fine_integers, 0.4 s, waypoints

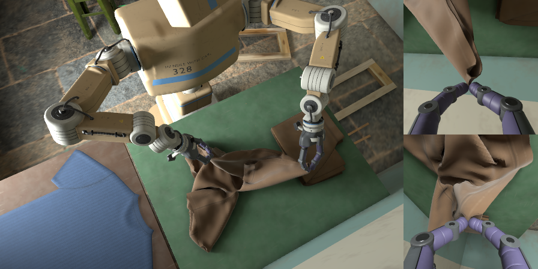R 418 -107 214, 23 57 -79, -97 14 -18, 0, tips 0 -12 145, 0 4 145. L 623 173 257, 67 -15 -73, 6 99 -15, 0, tips 0 6 147, 0 -11 148. Base. Camera 635 -255 1159, -29 15 -94, 44 90 1
41799,-10712,21410,-17057,18508,3685,0,0,-1183,14519,0,405,14543,62314,17262,25737,34,23999,-2136,0,0,570,14675,0,-1071,14818,0,0,0

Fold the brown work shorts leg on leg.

45008,-15172,24084,-16345,18608,2967,0,0,1245,13184,0,-2891,12233,60977,17126,28632,-25,24025,-2434,0,0,-850,13967,0,1232,13709,7,3,5
